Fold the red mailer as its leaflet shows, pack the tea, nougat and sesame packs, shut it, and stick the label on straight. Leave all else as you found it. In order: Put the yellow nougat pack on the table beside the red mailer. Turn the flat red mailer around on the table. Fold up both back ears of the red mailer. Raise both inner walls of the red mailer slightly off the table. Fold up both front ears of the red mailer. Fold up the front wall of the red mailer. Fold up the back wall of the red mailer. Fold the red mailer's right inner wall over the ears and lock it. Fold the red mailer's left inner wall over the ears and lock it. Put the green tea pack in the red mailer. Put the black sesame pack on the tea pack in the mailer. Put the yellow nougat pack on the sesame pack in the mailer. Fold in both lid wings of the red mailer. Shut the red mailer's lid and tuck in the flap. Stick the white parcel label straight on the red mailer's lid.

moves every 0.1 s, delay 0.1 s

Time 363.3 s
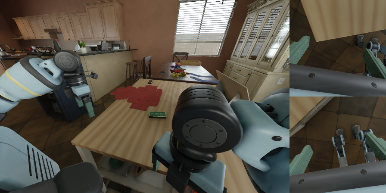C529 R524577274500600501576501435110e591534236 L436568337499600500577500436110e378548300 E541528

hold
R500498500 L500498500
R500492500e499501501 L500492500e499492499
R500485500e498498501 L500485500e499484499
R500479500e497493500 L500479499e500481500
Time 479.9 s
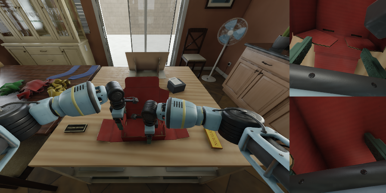C543 R510639319500600503501497600104e582572291 L473621326501600501501501400100e407563286 E500542

L499511494497500500492
L499511498
L499512499497500500485
L498513499
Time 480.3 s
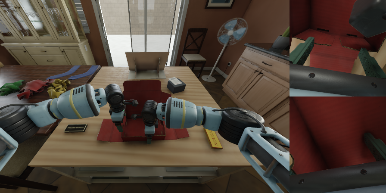C543 R510639319500600503501497600103e582572291 L473623325501600500501500400083e406564285 E500542

L498513499498500501492
L498514499
L498514499498500501493
hold
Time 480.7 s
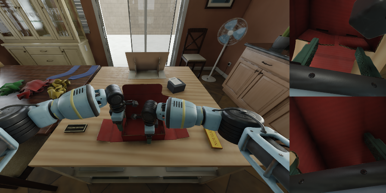C543 R510639319500600503501497600103e582572292 L473624325501600500501500400070e406565285 E500542

hold
hold
R501501496 L499513498
R500485495 L499513498498500501509
R499465497
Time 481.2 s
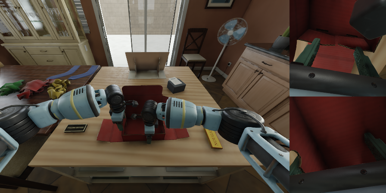C543 R510638318500600501501499600103e582572291 L473624324501600500501500400070e406565285 E500542

R500450499497501500500
R504454500498506499500
R509461502499512499460
R517473503500516500460e516484500
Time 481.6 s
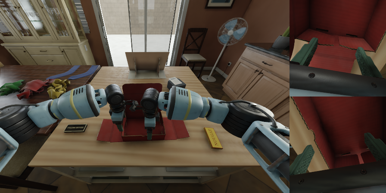C543 R511618317501600497508503600103e585562293 L473623324501600500501500400078e406565285 E500542

R525482505500518500460
R531491507500518499460
R532495508500518499460
R533498507500519499460
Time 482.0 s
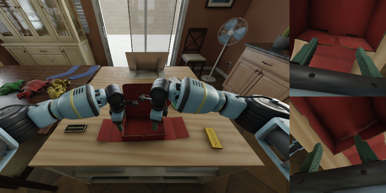C543 R522611319500600498533502594051e595559291 L473623324501600500501500400078e406564285 E500542

R533499507500519500460
R533498507500519500471
R533498507500518499500
R533498507500518499500e524494488
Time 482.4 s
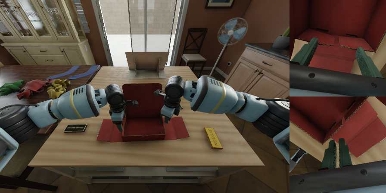C543 R535610321499600498556502583000e604559287 L473623324501600500501500400078e406564285 E500542

R532499508500519499500
R532500509500519499500
R532503509500518499500
R531507511501518500500
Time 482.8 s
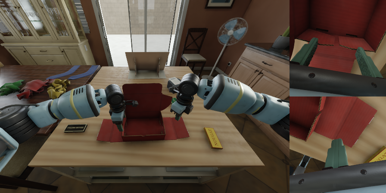C543 R551609325500600498579501561000e616557281 L473623324501600500501500400078e406564285 E500542

R529512512501519500500
R527517513500519499500
R524520515500519499500
R522523515500518499500
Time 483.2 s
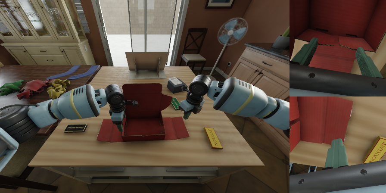C543 R562613329500600499592500540000e620559278 L473623324500600500501500400078e406565285 E500542

R520525514501518499500
R517527512501518499500
R514531509500517500500e499509498
R509534506500510500500
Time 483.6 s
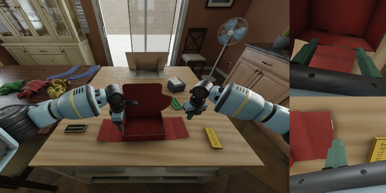C543 R572625335500600500600500510000e620564276 L473623324501600499501499400078e406564285 E500542

R504533504
R501527502
R499518501
R493509501
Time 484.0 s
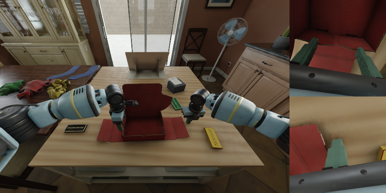C543 R574637337500600500600500504000e619568275 L473623324501600499501499400078e406565285 E500542

R487502501501501501500
R486495501503501505500
R488490501505500509500
R488487501508500512500
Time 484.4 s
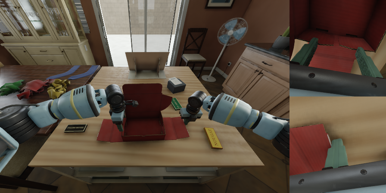C543 R570638336498600502600502503000e618570275 L473623324501600499501499400078e406565285 E500542

R485487500510501513500
R483488500510501513500
R482490499510501512500
R480497499509501507500e508501492
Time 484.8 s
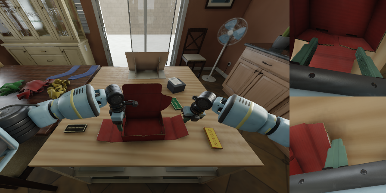C543 R565631337479596518598521503000e627570267 L473623324500600499501499400078e406565285 E500542

R479504499508501503500
R480507500508501501500
R478508500508502501500
R479504500508503501500
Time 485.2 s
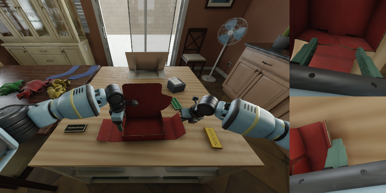C543 R559629336475592530597525504000e628570266 L472623324500600499501499400078e406565285 E500542

R482496501508503500517
R485489500509503500500
R482482500512502501534
R483483501511502501500
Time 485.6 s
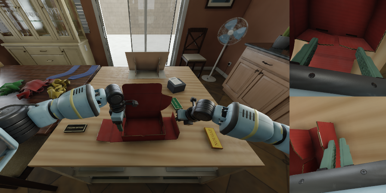C543 R553626336476587542597525503017e627571266 L473623324500600499501499400078e406564285 E500542

R482484501509501501524
R480489501505501500500
R478494501501500499522e486500514
R477499501500500498500
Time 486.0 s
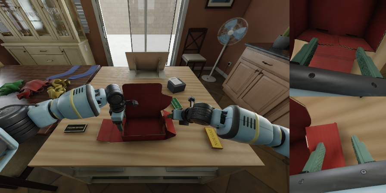C543 R544619335477581554597525504061e624573269 L473623324500600499501499400078e406564285 E500542

R477503501500500497500
R478504501500500497500
R480503501500500497500
R488502501
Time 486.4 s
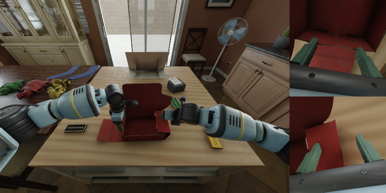C543 R535619335480582554598521504072e616575275 L473623324501600499501499400078e406564285 E500542

hold
hold
R497505501499500500497
R493508501499500500485
